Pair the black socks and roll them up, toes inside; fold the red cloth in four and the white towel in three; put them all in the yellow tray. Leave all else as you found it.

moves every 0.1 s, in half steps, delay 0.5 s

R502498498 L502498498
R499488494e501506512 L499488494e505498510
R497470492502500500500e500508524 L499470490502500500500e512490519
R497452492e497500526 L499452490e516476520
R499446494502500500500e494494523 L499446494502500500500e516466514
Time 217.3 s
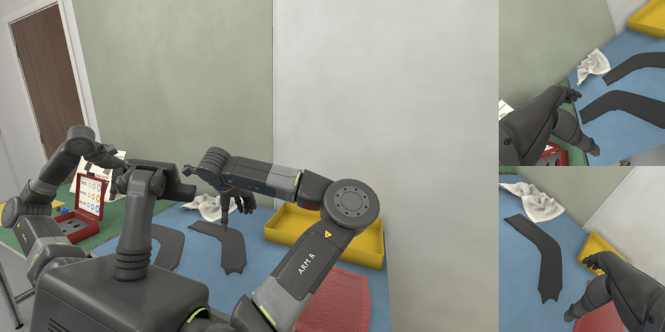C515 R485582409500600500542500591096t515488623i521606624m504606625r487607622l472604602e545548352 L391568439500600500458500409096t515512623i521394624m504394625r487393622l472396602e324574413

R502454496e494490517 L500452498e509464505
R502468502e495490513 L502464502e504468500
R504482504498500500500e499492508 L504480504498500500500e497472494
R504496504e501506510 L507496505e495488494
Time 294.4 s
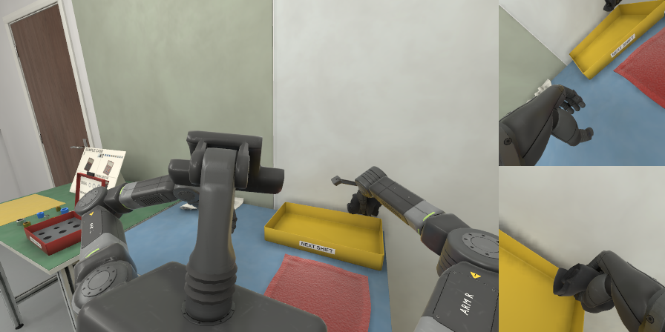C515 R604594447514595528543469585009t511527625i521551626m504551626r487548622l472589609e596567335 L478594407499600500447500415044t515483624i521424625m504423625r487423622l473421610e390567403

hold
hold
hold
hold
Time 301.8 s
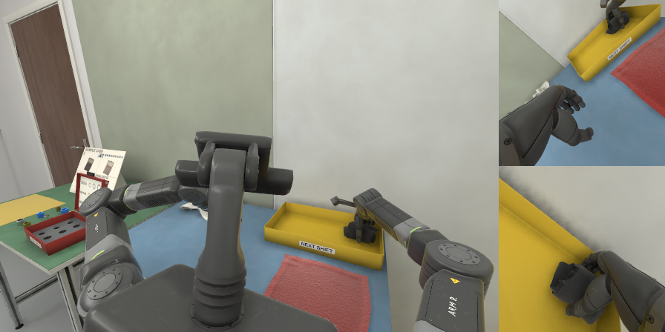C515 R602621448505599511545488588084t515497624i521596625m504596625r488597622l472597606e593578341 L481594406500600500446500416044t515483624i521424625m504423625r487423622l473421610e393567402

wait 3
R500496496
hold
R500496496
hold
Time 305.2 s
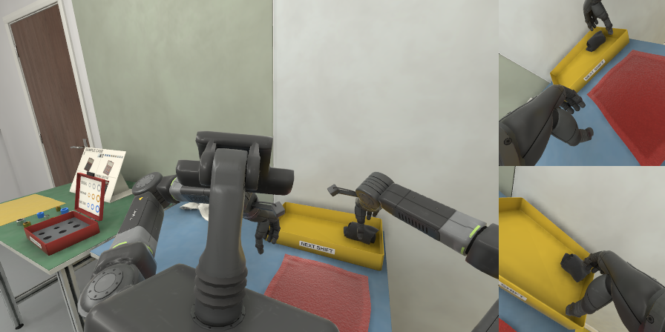C515 R586597416506599514538485591084t515497625i521596625m504596625r488597622l472597606e608566319 L512596394499600500439499421044t515483624i521424625m504423625r487423622l473421610e425560412

R445526393486492503500 L498526498
R455520414488492503500 L496520498
R470514443492494503500 L498514500
R483508468 L498506500
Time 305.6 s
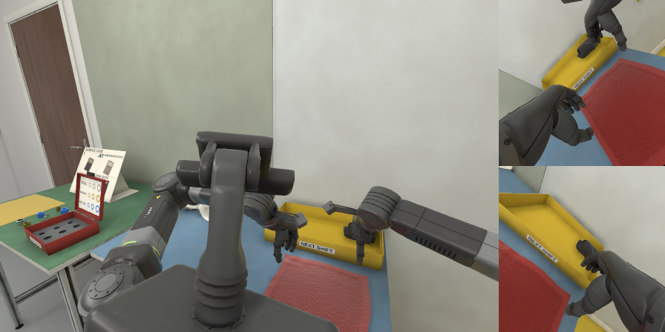C515 R573600392503600509533491594084t515497625i521596625m504596625r488597622l472597606e613566305 L521600391500600500437500423044t515483624i521424625m504423625r487423622l473421610e439560413

hold
hold
hold
hold
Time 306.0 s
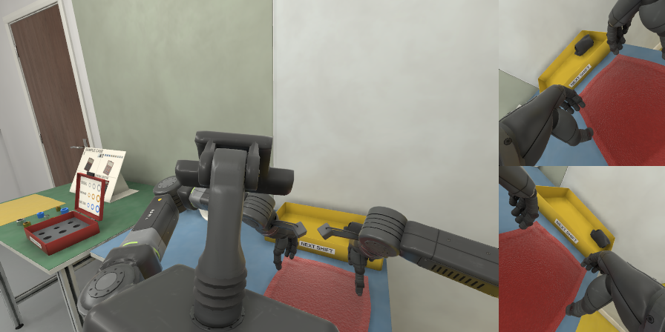C515 R563605372501600502527498596084t515497625i521596625m504596625r488597622l472597606e616567296 L521606390500600500437500423044t515483624i521424625m504423625r487423622l473421610e439563414

R498498498
R496498500
R494498501
hold
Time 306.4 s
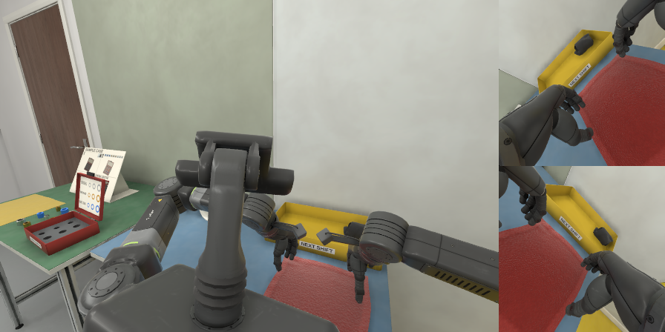C515 R562606369500600500526500596084t515497625i521596625m504596625r488597622l472597606e616567295 L521606391500600500437500423044t515483624i521424625m504423625r487423622l473421610e439564414

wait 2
R498500498t500503500i500495500m500496500r500496500l501497501 L498500498
R498504498t500509500i500490500m500491500r500491500l501492503 L498504498
R498510498t500511500i500487500m500488500r500488500l500491503 L498510498
R498512498t499511500i500487500m500488500r500488500l500490502 L498514498
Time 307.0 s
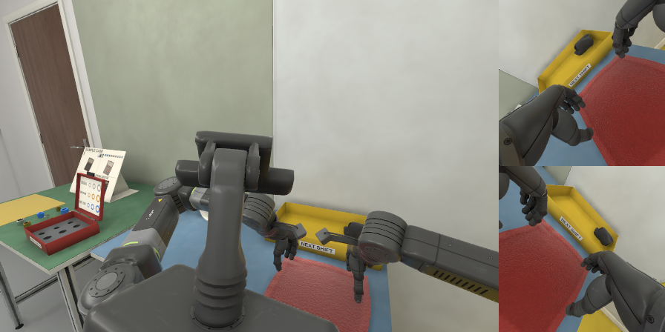C515 R562606370500600500527500596084t515497625i521596625m504596625r488597622l472597606e616567295 L521606391500600500437500423044t515483624i521424625m504423625r487423622l473421610e439564414

R498514498t500510500i500495500m500489500r500489500 L498516498
R498516498t500509500i500495500m500495500r500495500l500496500 L498516498
R498516496t500503500m500496500r500496500l500496500 L498516498
R498516496500502500500t500503500i500497500l500496500 L500516498500502500500
R498516498 L498516498
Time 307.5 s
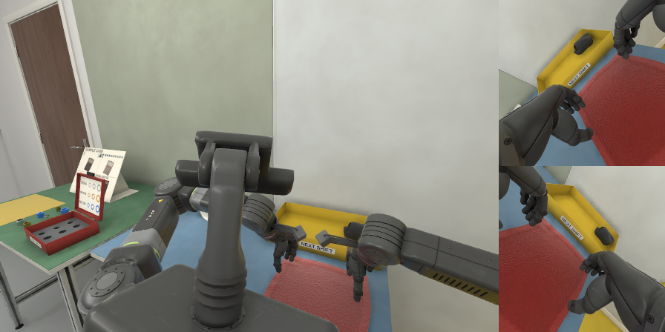C515 R561608370500600500526500596063t515507625i521584625m504585626r488586622l472588609e616568295 L521608390500600500437500423044t515483624i521424625m504423625r487423622l473421610e439565415

R498518498t500507499i500496500m500498499 L498516500
R498520498t500501500i500499500m500501500 L498520500
R498524496m500501500e502506498 L498524498
R498530498 L498530498e500514502
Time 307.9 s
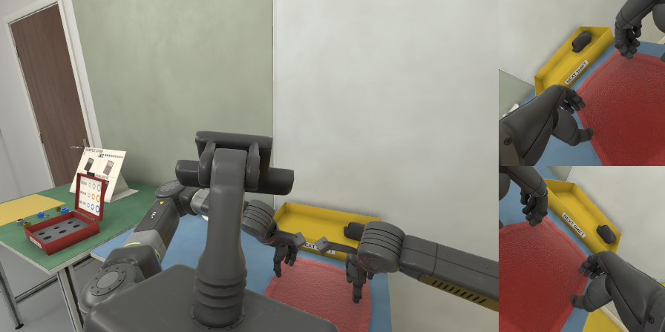C515 R561612369500600500526500596047t515515625i521577625m504577626r488578622l472581610e616570295 L521612390500600500437500423044t515483624i521424625m504423625r487423622l473421610e439567415

R500534498i500501500 L498534498e500516502
R498528498 L498528498e500516502
R498520498 L498522498e500514502
R498508500
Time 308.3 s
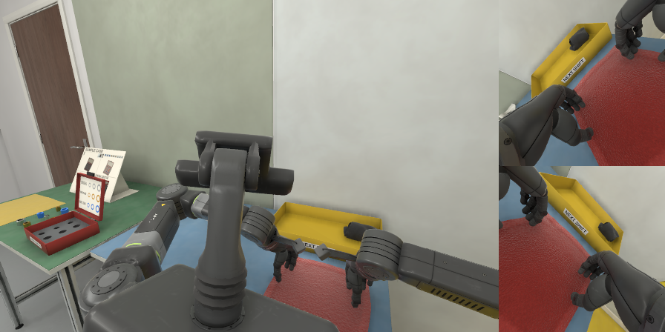C515 R561616369500600500527500596041t515519624i521575625m504576625r488577622l472579609e617572295 L521616390500600500436500423044t515483624i521424625m504423625r487423622l473421610e439570415

L498506498
hold
Li501499501
Rt500503499i500498500m500498500r500497500l500498500 Lt501497500i501502500m500502500r500503500l500501500
